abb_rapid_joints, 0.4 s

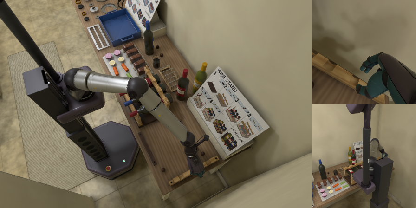R joints 45 77 -18 51 -18 26 59, 451 -608 97, 0 0 -100, 0 -100 0, 38, tips 15 20 124, 24 73 125, 7 73 125, -10 40 66, -21 39 59. Torso joints 872. Base. Camera 165 -731 1255, 20 44 -87, 89 -45 -2
MoveAbsJ [45.3,76.6,-17.5,51.2,-17.6,26.4,58.6], vmax, fine, tool0;
g_MoveTo 38.0;
Set_thumb [14.7,20.2,124.2];
Set_index [23.7,73.0,125.3];
Set_middle [6.5,73.4,125.4];
Set_ring [-9.8,40.2,66.2];
Set_little [-20.9,39.2,59.4];
Set_torso [871.9];
Set_base [0.0,0.0,0.0];

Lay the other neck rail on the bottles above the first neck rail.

MoveAbsJ [44.9,80.7,-18.8,48.7,-17.5,25.0,60.6], vmax, fine, tool0;
g_MoveTo 38.1;
Set_thumb [14.7,20.3,124.2];
Set_index [23.6,72.5,125.3];
Set_little [-21.4,39.2,58.8];
Set_base [0.0,-0.1,0.0];
